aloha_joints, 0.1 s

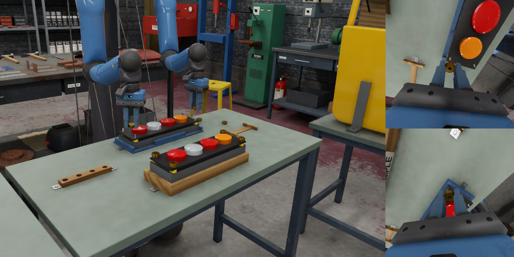R joints 18 -8 121 -1 -112 -141, 361 -307 113, 0 -1 -100, -84 -55 0, 22. L joints -31 7 104 0 -111 117, 419 14 116, 1 0 -100, -100 7 -1, 24. Torso joints 769. Base. Camera 1170 -1112 525, -52 77 -35, 82 57 3
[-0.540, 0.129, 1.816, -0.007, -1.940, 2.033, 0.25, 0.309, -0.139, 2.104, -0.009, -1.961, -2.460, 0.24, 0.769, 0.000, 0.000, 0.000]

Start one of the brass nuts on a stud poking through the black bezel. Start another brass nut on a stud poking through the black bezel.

[-0.540, 0.133, 1.812, -0.008, -1.944, 2.452, 0.15, 0.253, -0.163, 2.131, -0.005, -1.972, -2.498, 0.17, 0.769, 0.000, 0.000, 0.000]
